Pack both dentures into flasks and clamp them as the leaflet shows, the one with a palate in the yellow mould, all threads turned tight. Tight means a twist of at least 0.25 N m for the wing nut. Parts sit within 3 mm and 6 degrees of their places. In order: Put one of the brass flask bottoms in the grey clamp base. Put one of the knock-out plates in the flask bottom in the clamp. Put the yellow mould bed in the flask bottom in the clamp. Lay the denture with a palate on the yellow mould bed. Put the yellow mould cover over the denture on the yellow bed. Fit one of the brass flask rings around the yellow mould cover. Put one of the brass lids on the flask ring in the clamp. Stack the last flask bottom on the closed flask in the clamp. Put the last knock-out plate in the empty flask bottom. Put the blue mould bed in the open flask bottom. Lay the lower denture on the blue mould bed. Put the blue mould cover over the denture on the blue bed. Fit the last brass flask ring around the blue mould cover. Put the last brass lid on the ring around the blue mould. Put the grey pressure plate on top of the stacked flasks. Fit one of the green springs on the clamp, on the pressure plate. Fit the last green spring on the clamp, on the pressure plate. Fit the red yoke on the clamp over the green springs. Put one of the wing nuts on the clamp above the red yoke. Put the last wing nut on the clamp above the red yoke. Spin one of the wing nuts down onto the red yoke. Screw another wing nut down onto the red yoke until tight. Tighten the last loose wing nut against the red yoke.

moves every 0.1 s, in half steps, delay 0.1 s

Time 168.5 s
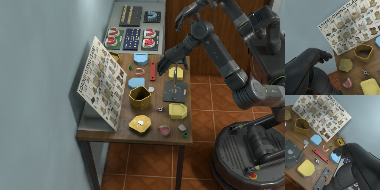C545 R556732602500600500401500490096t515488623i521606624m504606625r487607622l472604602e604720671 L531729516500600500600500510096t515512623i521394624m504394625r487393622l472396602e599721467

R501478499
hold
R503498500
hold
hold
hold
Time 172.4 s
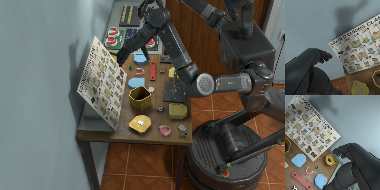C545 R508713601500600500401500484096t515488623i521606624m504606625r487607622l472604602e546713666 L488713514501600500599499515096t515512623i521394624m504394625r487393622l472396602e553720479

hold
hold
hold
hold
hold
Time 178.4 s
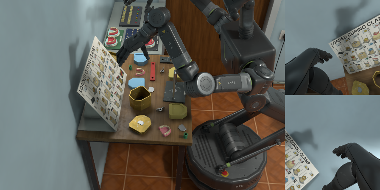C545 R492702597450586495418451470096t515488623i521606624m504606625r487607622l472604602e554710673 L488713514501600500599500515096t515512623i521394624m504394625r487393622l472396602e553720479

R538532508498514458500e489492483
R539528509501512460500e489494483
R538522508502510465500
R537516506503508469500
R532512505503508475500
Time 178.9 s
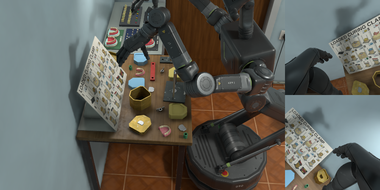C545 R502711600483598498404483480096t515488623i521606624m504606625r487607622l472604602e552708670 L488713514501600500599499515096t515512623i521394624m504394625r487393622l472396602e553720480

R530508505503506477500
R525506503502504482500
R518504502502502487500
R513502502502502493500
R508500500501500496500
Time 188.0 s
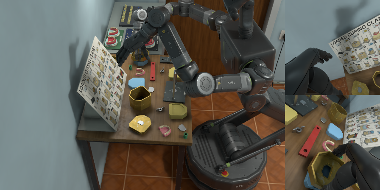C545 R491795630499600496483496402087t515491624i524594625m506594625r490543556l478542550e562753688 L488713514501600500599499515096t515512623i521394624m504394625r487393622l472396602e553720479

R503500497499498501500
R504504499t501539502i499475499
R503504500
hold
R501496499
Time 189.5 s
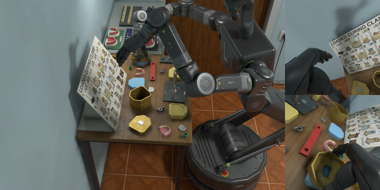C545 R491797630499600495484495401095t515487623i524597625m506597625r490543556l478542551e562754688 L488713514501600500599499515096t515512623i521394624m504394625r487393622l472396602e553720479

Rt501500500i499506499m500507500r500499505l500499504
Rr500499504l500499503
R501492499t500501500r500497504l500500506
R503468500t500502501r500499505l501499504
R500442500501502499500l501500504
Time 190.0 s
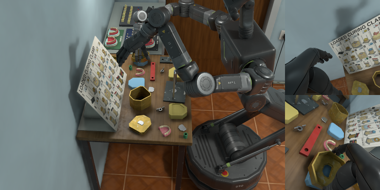C545 R491796630499600495484495401096t515488623i524604624m507605626r491540562l478539557e562754688 L488713514501600500599499515096t515512623i521394624m504394625r487393622l472396602e553720479

R483434503500512486500t499500500i500501500m500501500r500501503
R470446504497520475500t500499500l500500501
R473486504497516477500i500501500
R490520501
R501526501
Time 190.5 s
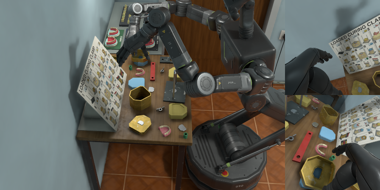C545 R487787631512599494473497404096t515487623i524606624m507606626r491540566l479539559e556752684 L488713514501600500599499515096t515512623i521394624m504394625r487393622l472396602e553720479

R503510500
hold
R503498497
hold
R503506497e497496500
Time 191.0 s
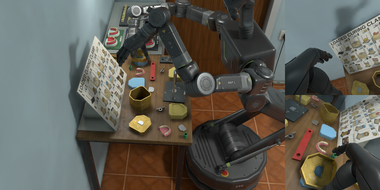C545 R487790631512599494473497404096t515487623i524606624m507606626r491540566l479539559e556753684 L488713514500600500599500515096t515512623i521394624m504394625r487393622l472396602e553720479

R501520496
R503530494
R503536497
R503526497
R501512499
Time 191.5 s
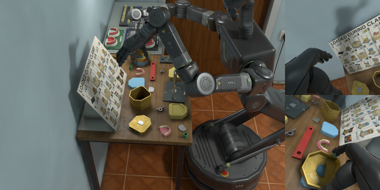C545 R487797631512599494473497404096t515487623i524606624m507606626r491540566l479539559e557754684 L488713514501600500599499515096t515512623i521394624m504394625r487393622l472396602e553720479

R503500497500500500500
hold
Rt500502501i500495501m500495500
R501498499i500489501m500489500
Rt500501501i500488501m500489500
Rm500495500
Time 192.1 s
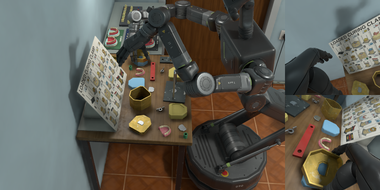C545 R487798631512599494474497404095t515488623i524597626m506599626r491540566l479539559e557755684 L488713514501600500599500515096t515512623i521394624m504394625r487393622l472396602e553720479

Rt500512503i500499501l500500499
Rt501530505i499493502m500492500r499500497l501500497
Rt501545504i499485502m500484499
Ri499481502m499481499r500500497
Rt501539501i499476500m499476498r500500497l501500498
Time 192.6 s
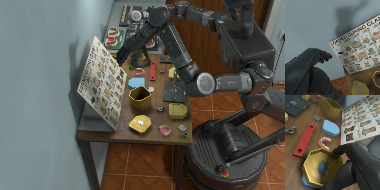C545 R487797631512599494474497404088t515495625i524598626m507599625r490540563l479539557e557755684 L488713514500600500599500515096t515512623i521394624m504394625r487393622l472396602e553720479

Rt501537501i499475500l501500498
Rr500500497l500500498
Rr500500497l500500498
hold
Ri498477501r500501497l500501498
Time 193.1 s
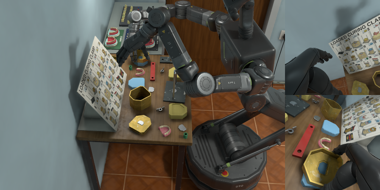C545 R487798631512599494474497404087t515495625i524597625m506599625r490540559l479539554e557755684 L488713514501600500599499515096t515512623i521394624m504394625r487393622l472396602e553720479

R501492499
R503488497
R503474494r500501499l500501499
R509458489
R520440472500500500500
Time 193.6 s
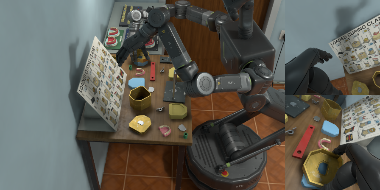C545 R487794630512599494474497404087t515495625i523597625m506598625r490541557l478541551e557754684 L488713514501600500599499515096t515512623i521394624m504394625r487393622l472396602e553720479

R535428452500500497500r499502499l500501499
R546416433
R552410421500500497500e490472496
R553412417499500496500e486470491
R556414414
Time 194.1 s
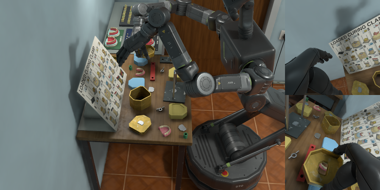C545 R498776614513599494474498404087t515495625i523597625m506598625r490543556l478542551e556748684 L488713514501600500599499515096t515512623i521394624m504394625r487393622l472396602e553720479

R558414416499500496500
R558414416
R556414417499500496500
R556414417499500496500
R556414417499500496500t501536501i499476501e462456456
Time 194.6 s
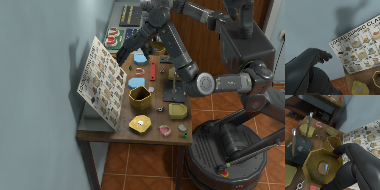C545 R512756594516598494473498404087t515495625i523597625m506598625r490543556l478542551e548741678 L488713514501600500599499515096t515512623i521394624m504394625r487393622l472396602e553720479

R558412416499500496500e464452454
R558412416499500496500e463446444
R558418416e463450439
R558436413499500496500e467452437
R558468416e472468446
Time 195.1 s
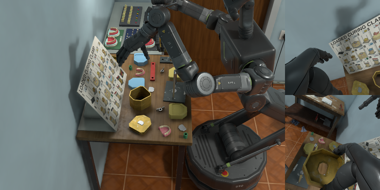C545 R526736573519598493474498404087t514494625i523596626m506598625r490543556l478542551e540728664 L488713514500600500599500515096t515512623i521394624m504394625r487393622l472396602e553720479

R543530438e482502470
R523584466e493538501
R509618489e500562520
R504626496499500499500e503568520
R504626496e505566520
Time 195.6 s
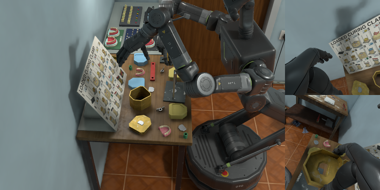C545 R532756563520598493474498404087t514494625i523596626m506598625r490543556l478542551e538736663 L488713514501600500599499515096t515512623i521394624m504394625r487393622l472396602e553720479

R506624494e507562516
R507622496e508560514
R506620497e510560510
R504610499e510554507
R501594499e508548503
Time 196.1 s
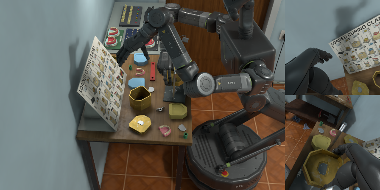C545 R532788562520598493474498404087t514494625i523596626m506598625r490543556l478542551e540751666 L488713514500600500599500515096t515512623i521394624m504394625r487393622l472396602e553720479

R503570500e506536503
R501546501e504524501
R503520500e503510500
Rt502536502m500477499
R501494499
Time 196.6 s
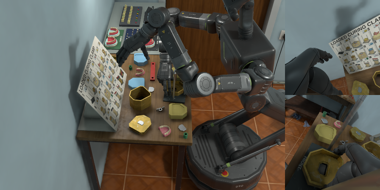C545 R533800562520598493474498404087t514494625i523596626m506598625r490543556l478542551e541757666 L488713514500600500599500515096t515512623i521394624m504394625r487393622l472396602e553719479

hold
hold
hold
hold
R504496499499502499500
R504498499497502500500
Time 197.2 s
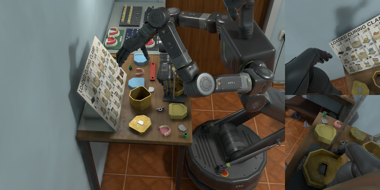C545 R532800562520598493474498404087t514494624i523595626m506597626r490543556l478542551e541757666 L488713514501600500599499515096t515512623i521394624m504394625r487393622l472396602e553720479

R503502500497502500500
R503504500
R503506500
R503504500
R501500499
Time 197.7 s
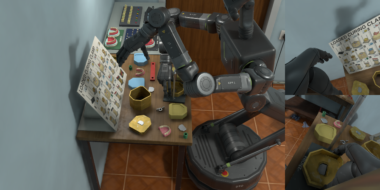C545 R533802562520598491472497404087t514493624i523595626m506597626r490543556l478542551e542758667 L488713514501600500599499515096t515512623i521394624m504394625r487393622l472396602e553720479

hold
hold
Lm500501500
Li498500500m500515500r500508501l500501501
Li496500500m500547485r500538496l502520507
Li495500500m501555465r502563471l505552498
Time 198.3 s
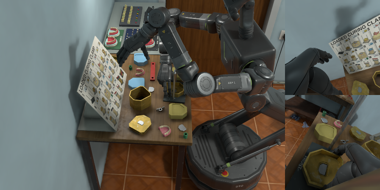C545 R533802562520598491472496404087t515493624i523595626m506597626r490543556l478542551e542759667 L488713514501600500599499515093t515512623i519394624m504414624r487407623l472401605e553720479

Lm502542453r502553450l507562471
Rt502536502 Li498500500m502517464r502526452l505541452
Lr501505473l502513464
Ll500499485
Ll501500498
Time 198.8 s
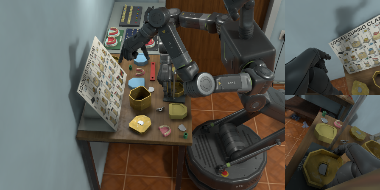C545 R533802562520598491472496404087t515493624i523595626m506597626r490543556l478542551e542759667 L488713514501600500599499515072t515512623i515395624m506456575r490460568l478461564e553720479

R503500500t501518503i499489501m500489500 Lr500500498l501500498
Rt499500500i500500501m500499500
Rt500499500i500501500m500501500 Ll500500498
Rt500499500i500501500m500501500 Ll500500498
Ri500501500m500502500
Rt500501500i500502500m500502500
R501482499t499500500i500502500m500503500 L511512497t500495501i500505501l500500499e504506484
R501452499t500499500m500502500 L527536493t500489502i500510502e513520459
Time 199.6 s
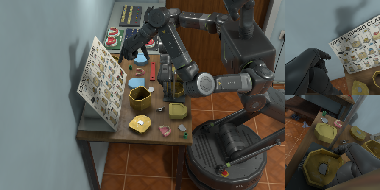C545 R533801562520598491472497404096t515490624i524600626m506601626r490543556l478542551e542758667 L489714514500600500599500515070t515511623i515396624m506456574r490460566l479461560e553720478

R501418499t500499500i500502500m500502500r500499501l500500501 L544564485t500488501i500512501e531532425
R501392499t500501501i500503500r500498504l500498504 L557586481t500489499i500513495e548530406
R501378499m500501500l500499503 L564602480t500490494i500511491e562524400
R501370499m500501500r500499506l501499504 L565604481t500489488i500512484e563528410
R503372500l501500502 L565600481501504499500t501489484i501511487e556544426
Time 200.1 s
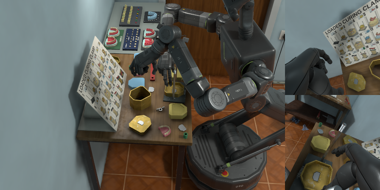C545 R532776562520598491472497404096t515490624i524602626m506603626r490541560l478541554e539746666 L502735510500600500599500515040t516492619i516418616m506456574r490460566l478461560e565727457

R503374500r500500502l501498504 L561598482501512499500t501490488i501509492e550558437
R499372501r500500502 L553582485500528500500t500495493i500503497
R500376503500502500500r500500502l501499503 L543564489500550500500t500497497i500502499
R494394523501516501500i500502499r500500502e510440502 L534550492501568499500t500498499
R484426555504540507500r500500502 L531548492501574499500t500497499i501503499m500500499r500499499l501500499e551554464
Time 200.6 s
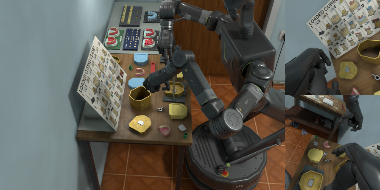C545 R532745563519598490469497405096t515490623i524601626m506604626r490541564l479539559e538731662 L514755506500600500599500484026t516482606i516426607m506456574r490460566l478461560e579740443

R473462582507562510500l500500501 L531548492500576500500t500499500i500500501m500501500r500499500l501500500
R469492594510570510500r500499501 L531546495500574500500t500499500i500499500
R466508597511572509500 L530546493501574499500r500500501
R465514596511572509500 L528548492501576499500
R466514592513572507500 L530548490500576500500
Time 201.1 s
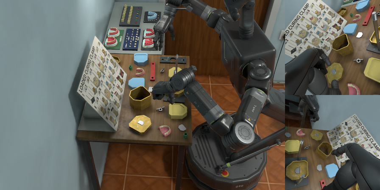C545 R524743586506599491422499438096t515490623i523599626m506604626r490540566l479539560e551726677 L521768504501600501569499427024t516480606i517426607m506457574r490460566l479461560e588751438

R468516593514574506500 L531548489500574500500
R471514584514566503500 L533550491500574500500
R475510566513552502500e513492510 L531548492501574499500
R484506544508534500500e508488503 L530548493501576499500
R494502520e503494500 L528548492499576499500e480516514
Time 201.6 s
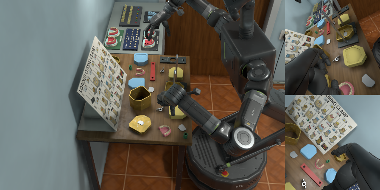C545 R516746604500600499401500483096t515490623i523599626m506604626r490540566l479539560e556724682 L529781502502600500511500401024t516480606i517426607m506457574r490460566l479461560e588758439

L531548492499576499500e477508514
R503500500501500501500 L533550491499576499500e476512515
L531548492500576500500e474518519
L531548492500574500500e474520522
L533548493500574500500e476516521
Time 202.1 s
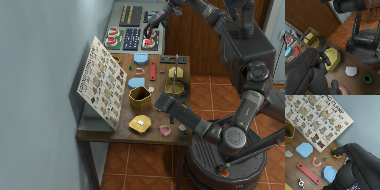C545 R516746605500600500401500485096t515490623i523599626m506604626r490540566l479539560e556724682 L536793500502600499448500414024t516480606i517426607m506457574r490460566l479461560e583762443

L533548493499574499500e476500515
L527546493499566499500e479484510
L520544495499552499500e483482505
L513534496500532500500e490490504
L507518499
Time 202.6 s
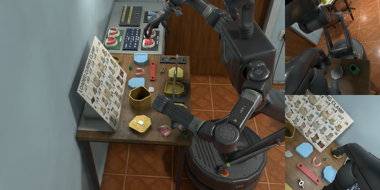C545 R516746605500600500401500485096t515490623i523599626m506604626r490540566l479539560e556724682 L542805498502600497413501450024t516480606i517426607m506457574r490460566l479461560e578760446

hold
hold
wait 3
R501498501
R500500503 L501498501
hold
